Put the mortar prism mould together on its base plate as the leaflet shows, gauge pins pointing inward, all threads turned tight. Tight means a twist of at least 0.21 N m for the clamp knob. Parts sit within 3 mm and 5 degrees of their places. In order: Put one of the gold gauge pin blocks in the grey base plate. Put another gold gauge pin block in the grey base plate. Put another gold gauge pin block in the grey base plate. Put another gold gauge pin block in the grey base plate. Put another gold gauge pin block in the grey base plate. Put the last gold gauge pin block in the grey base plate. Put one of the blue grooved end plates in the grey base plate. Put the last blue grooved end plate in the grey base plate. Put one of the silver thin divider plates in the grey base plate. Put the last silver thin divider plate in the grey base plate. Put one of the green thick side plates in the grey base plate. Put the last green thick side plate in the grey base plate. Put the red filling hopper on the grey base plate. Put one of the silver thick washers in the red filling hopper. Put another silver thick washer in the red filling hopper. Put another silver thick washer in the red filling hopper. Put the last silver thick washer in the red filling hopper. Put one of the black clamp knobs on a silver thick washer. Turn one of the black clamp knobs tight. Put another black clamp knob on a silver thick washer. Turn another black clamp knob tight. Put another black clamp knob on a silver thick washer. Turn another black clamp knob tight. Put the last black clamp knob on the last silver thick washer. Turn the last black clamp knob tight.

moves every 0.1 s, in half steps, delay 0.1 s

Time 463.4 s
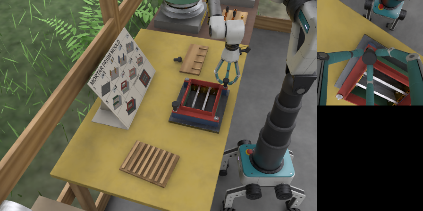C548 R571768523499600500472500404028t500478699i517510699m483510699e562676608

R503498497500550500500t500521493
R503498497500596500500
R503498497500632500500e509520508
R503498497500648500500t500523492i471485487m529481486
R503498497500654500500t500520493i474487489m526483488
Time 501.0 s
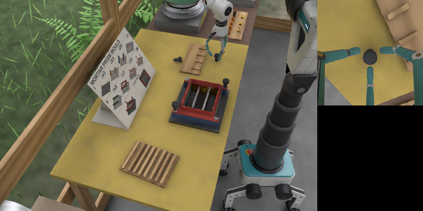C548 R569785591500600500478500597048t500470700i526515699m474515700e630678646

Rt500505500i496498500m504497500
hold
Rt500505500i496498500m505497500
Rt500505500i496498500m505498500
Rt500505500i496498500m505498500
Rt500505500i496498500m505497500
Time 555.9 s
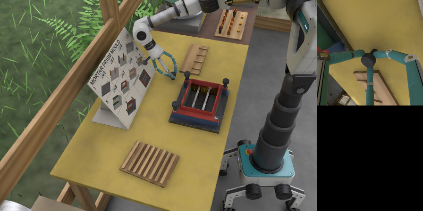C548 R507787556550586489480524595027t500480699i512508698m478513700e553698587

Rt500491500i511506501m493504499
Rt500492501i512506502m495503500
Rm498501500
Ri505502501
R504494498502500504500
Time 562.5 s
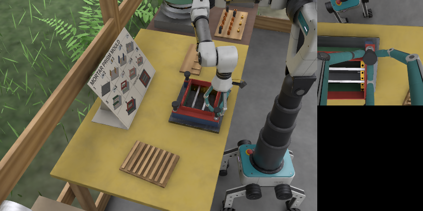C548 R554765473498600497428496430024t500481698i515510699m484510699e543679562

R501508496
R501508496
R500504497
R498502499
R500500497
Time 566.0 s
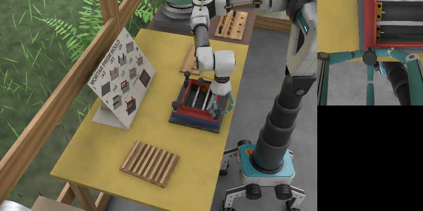C548 R554768473500600500581500559024t500481698i515509699m484510698e544691561

R503500497499650502500
R503500497500652503500
R503500497502652501500
R501500496500650500500e504522501
R500500497500650500500
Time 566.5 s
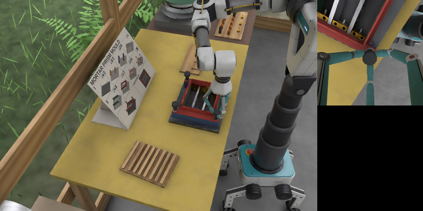C548 R555768473500600500590500456024t500481698i515509699m484510698e545696561

R500500497500642500500
R501500498502604501500
hold
R501500498
R501500498500506500500
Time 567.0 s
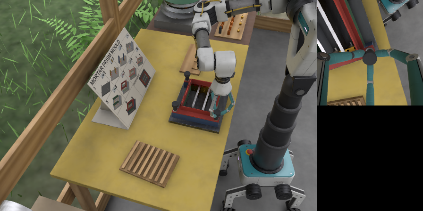C548 R554768473500600500535500406024t500481698i515509699m484510699e546700561

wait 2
Rt500513496i480489492m519488493
Rt500499500i500500501m500500501
Ri501500500m499500500
Rt500499500i501501500m499501500
Rt500499500i501501499m499501499
Rt500498500i501501500m498501500
Rt500496500i503501500m497501500
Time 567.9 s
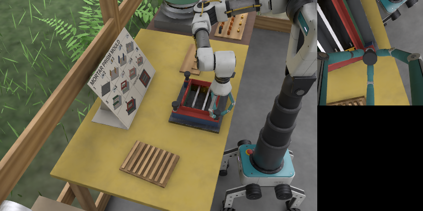C548 R554768473500600500534500406030t500478698i518511699m481512699e546700561

Rt500498500i502501500
Rt500499500i504502500m498501500
Rt500499500m498501500
R501498498500474500500t500498501
R501498498500426500500i501500500
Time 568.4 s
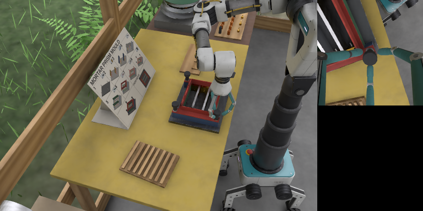C548 R554768473500600500534500406038t500475698i522513699m478513699e546700561

R501498498500384500500
R503498497500358500500
R503500497500350500500
R501498498500346500500
R501500498500346500500
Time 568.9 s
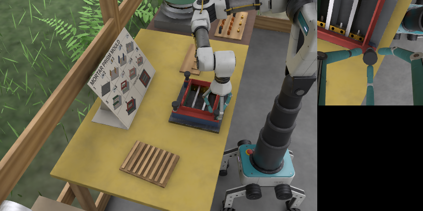C548 R554768473500600500593500464040t500473699i523513699m477513699e545696561

R501498498500346500500
R501498498500346500500
R503498497500346500500
R503498497500346500500
R503500497500346500500
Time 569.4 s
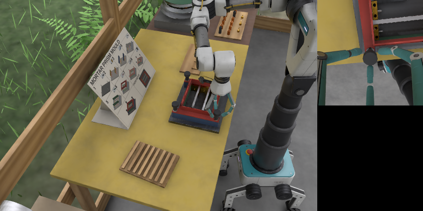C548 R554768473500600500574500567040t500473699i523513699m477513699e544691561

R501498498500346500500
R501498498500346500500
R501498498500344500500
R503498497500344500500
R503498497500346500500
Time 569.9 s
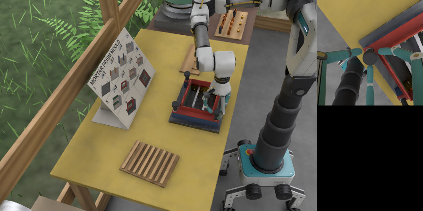C548 R554768473500600500473500596040t500473699i523513699m477513699e544687560

R503498497500346500500
R503498500501346498500
R503498500501346498500
R501498498500346500500
R503500497500344500500
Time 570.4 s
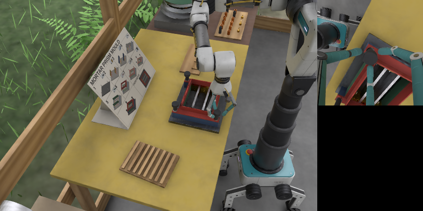C548 R554768473500600501402500519040t500473699i523513699m477513699e543684560

R503500497500344500500
R503498497500346500500
R501498498500346500500
R501498498500346500500
R501498498500372500500t500505500i496498500m503498500
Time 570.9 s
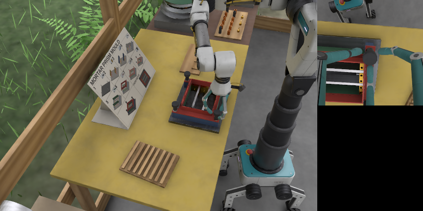C548 R554768473500600500439500421040t500473699i523513699m477513699e543681559

R501498498502418501500
Rt500505500i496498500m503498500
Rt500505500i496498500m503498500
Rt500505500i496497500m503498500
Rt500499500i500499500m503498501
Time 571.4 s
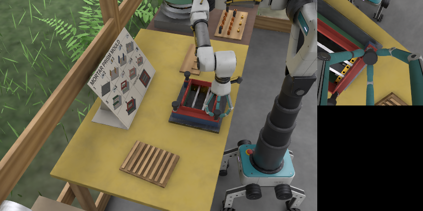C548 R554768473499600500481500402029t500479700i518511700m481511699e543680559

Rt500499500i501500500m499500501
Rt500512496i486491495m513493496
Rt500524492i472484489m526485489
Ri472484488m526485488
R503498497500526500500
R503498497500574500500e500500503
R503498497500618500500
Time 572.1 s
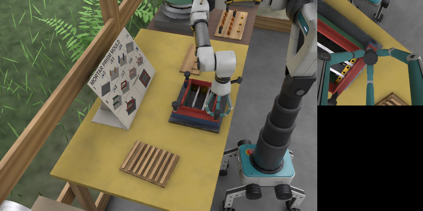C548 R554768473499600500478500402025t500481699i517510699m484510699e543680559

R503498497500642500500
R503498497500652500500
R503498497500656500500
R501498498500656500500
R501498498499656502500
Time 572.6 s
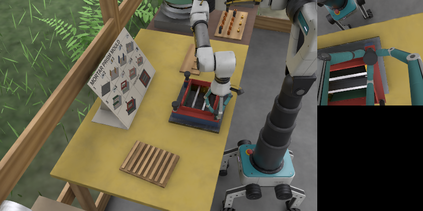C548 R554768473500600501408500461025t500481699i517510699m484510699e543682559

R501498498499656502500
R501498498500656500500
R500498497500656500500
R500498497500656500500
R501498498502656501500
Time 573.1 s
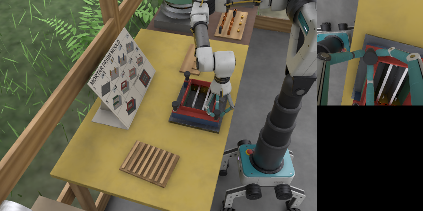C548 R554768473501600500424500565025t500481699i517510699m484510699e543685560

R501498498502656501500t500523492i471485488m526484488e502510501
R501500498502656501500t500522492i473486488m524485489
R501498498500656500500
R501498498500656500500t500521493i473485489m525485489
R503498500500656500500
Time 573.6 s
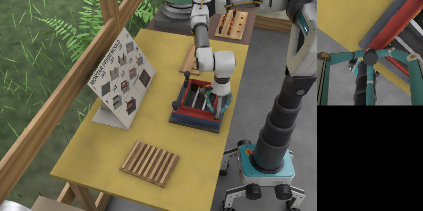C548 R554768473500600500525500597025t500482699i517511699m483510699e544688561

R503498500502656501500
R503498500502656501500
R503498500500656500500
R503498500500656500500
R504498498500656500500
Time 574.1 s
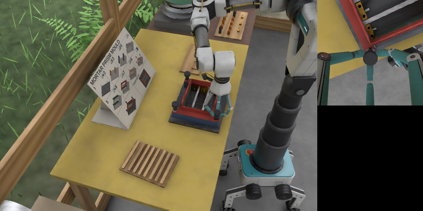C548 R554769473500600500598500520025t500482699i516511699m483509699e545693561

R504498498502656501500
R503498497502656501500t500522493i472484488m527484488
R503498497500656500500t500521493i473485489m525485489
R503498497500630500500
R503498497500582500500
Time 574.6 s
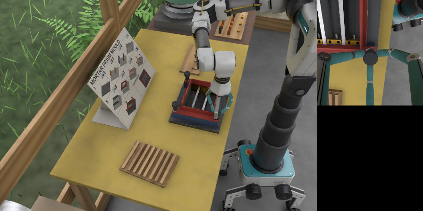C548 R554769473500600500561500421025t500482699i517511699m483510699e546699561

R503498497
hold
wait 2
Rt500516495i479488492m519489492
Rt500505499i493496498m507496498
Rt500499500i501500500m499500500
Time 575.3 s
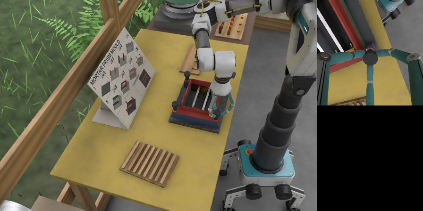C548 R554769473500600500530500404028t500480699i518511699m482510699e547701561

Rt500499500i501501500m499501500
Rt500499500i501501500m499501500
Rt500499500i501501500m499501500
Rt500495500i504502500m496503500
Rt500494500
Rt500496500i503501500m497502500
hold
R501500498500492500500i501500500
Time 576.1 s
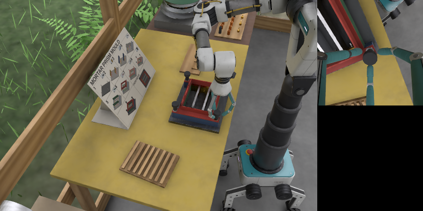C548 R554769473500600500530500404040t500473699i522513700m477513699e546701561

R501500498500452500500
R501498498500404500500
R501498498500368500500
R501498498500352500500
R504498498500346500500
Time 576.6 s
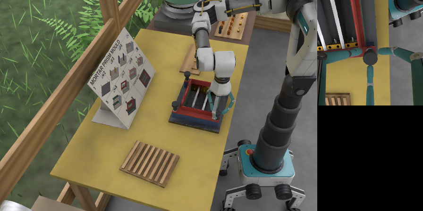C548 R554769473500600500566500425040t500473699i523513700m477513699e546699561

R503498497500346500500
R503498497500344500500
R503498497500344500500
R501498498500344500500
R501498498500344500500
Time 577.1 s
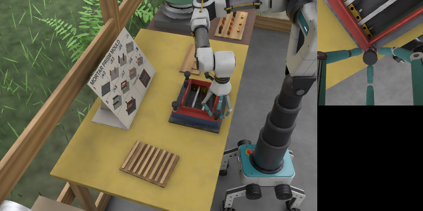C548 R554769473500600500597500526040t500473699i523513700m477513699e545693561

R501498498500346500500
R501500498500346500500
R501498498500344500500
R501498498500344500500
R501498498500344500500
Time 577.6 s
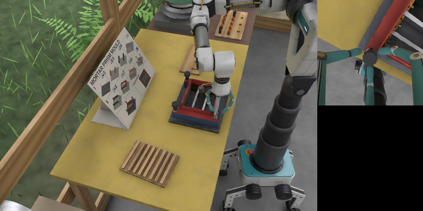C548 R554769473500600500520500598040t500473699i523513700m477513699e544689561

R503498497500344500500
R503498497500344500500
R503498497500344500500
R504498498501346498500
R504500498501346498500
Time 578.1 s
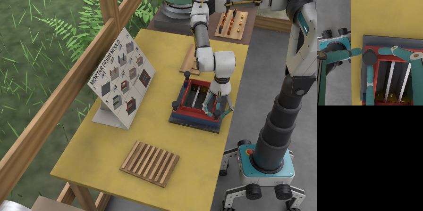C548 R554769473500600500421500561040t500473699i523513700m477513699e543685560

R501500498500344500500
R501498498500344500500
R501498498500344500500
R501498498500344500500
R503498497500344500500
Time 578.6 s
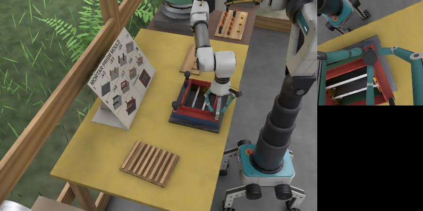C548 R554769473500600500410500456040t500473699i523513700m477513699e543682559

R503498497500352500500t500502500i498498500m502499500
R503498497500394500500t500504500i496497500m504497500
Rt500504500i496497500
R501498498502478501500t500504500i495498500m504498500
Rt500504500i495498500m504498500
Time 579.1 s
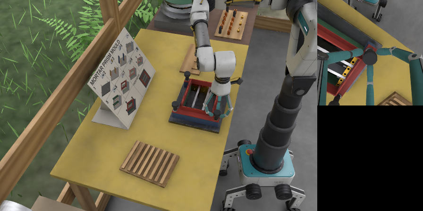C548 R554769473500600500478500403033t500477699i520511700m480511699e543680559

Rt500504500i495498500m504498500
Rt500501500i498499499m502499500
Rt500511496i484491494m515491494
Rt500522491i471483486m528484487
Rt500529488i462478480m537479481
R503498497500508500500t500521493i471483487m528484488
R503498497500550500500t500518494i473484488m525486489e500498500
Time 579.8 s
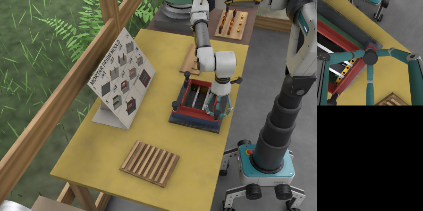C548 R554769473499600500480500402025t500482698i517510699m484509699e543680559

R503498497500598500500
R503498497500634500500
R503498497500648500500
R503498497500654500500
R503498497500654500500
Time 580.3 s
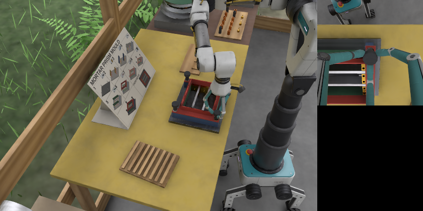C548 R554769473500600501418500442025t500481698i517510699m484509699e543681559

R503498497500656500500
R503498497500656500500
R503498497500656500500
R501498498499656502500
R501498498500656503500
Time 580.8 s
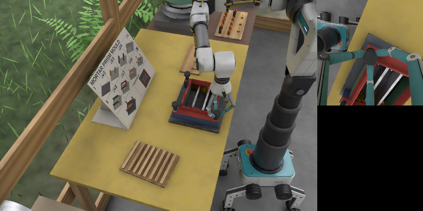C548 R554769473501600501412500547025t500481698i517510699m484509699e543684560

R501498498502656501500
R500498497500656500500
R500498497500656500500
R501498498500656500500e502512510
R501498498500656500500t500521493i469482486m530484487
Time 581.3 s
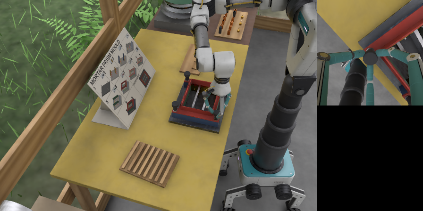C548 R554769473501600500504500600025t500481698i517510699m484509699e544688560

R501498498502656501500t500518494i473484488m526486489
R501498498502656501500
R501498498502656501500
R501498498499656502500t500520493i471484487m528485488
R503498500499656502500t500518494i472485488m526486489
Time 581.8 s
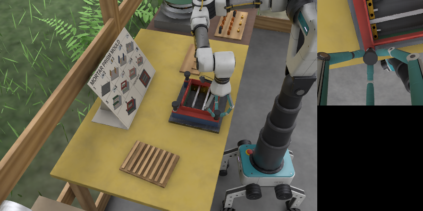C548 R554769473500600500591500541025t500481698i517510699m484510699e544691561

R503498500500656500500
R503498500500656500500
R503498500500656500500
R504498498502656501500
R504498498500648500500
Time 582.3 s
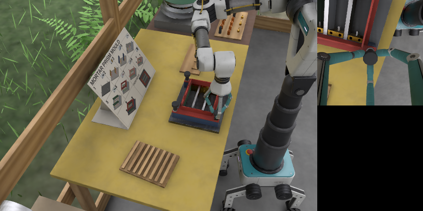C548 R554769473500600499577500436025t500481698i517510699m484510699e545697562

R503498497500606500500t500519494i471483487m528485488
R504498498500560500500t500518494i472484488m526486489
Rt500520494i471483487m528485488
Rt500518494i472484488m526486489
Rt500521493i469482486m530484487
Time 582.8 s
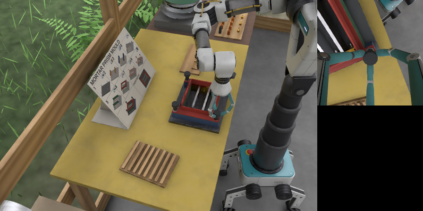C548 R554769473499600500528500404025t500481698i517510699m484510699e546701561

Rt500524491i465481483m534482484
Rt500512496i482490493m518491493
Rt500499500i500500501m500500501
Ri501500500m499500500
Rt500499500i501501500m499501500
R501500498t500499500i502501499m499501499
Rt500498500i502501500m499501500
Rt500496500i503502500m498502500
Rt500498500i502501500
Rt500498500i503501500m497502500
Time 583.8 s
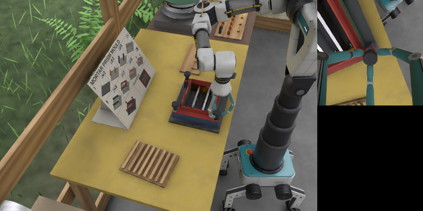C548 R554769473499600500528500404033t500477698i520512699m480512699e546701561

Rt500499501i502501500
R503498497500474500500t500498501
R503498497500426500500m499500500
R501498498500382500500
R501498498500356500500
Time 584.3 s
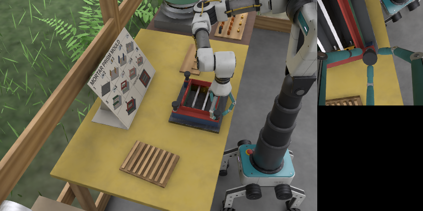C548 R554769473500600500549500413040t500474699i523513699m477513699e546700561

R501498498500348500500
R503498497500344500500
R501498498502344501500
R503498497500344500500
R501498498500344500500
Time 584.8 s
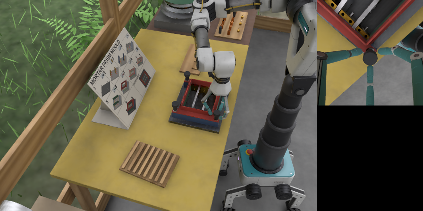C548 R554769473500600500600500503040t500474699i523513699m477513699e545694561

R501498498500344500500
R501498498500344500500
R501498498500344500500
R503500497500344500500
R503500497500344500500
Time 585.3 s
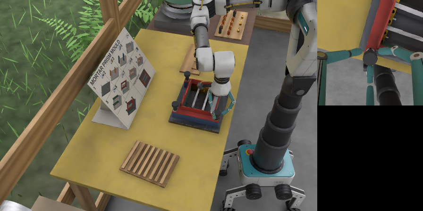C548 R554769473501600500541500591040t500474699i523513699m477513699e544690561

R501498498500344500500
R501498498500344500500
R501498498500344500500
R504498498500344500500
R504498498500344500500
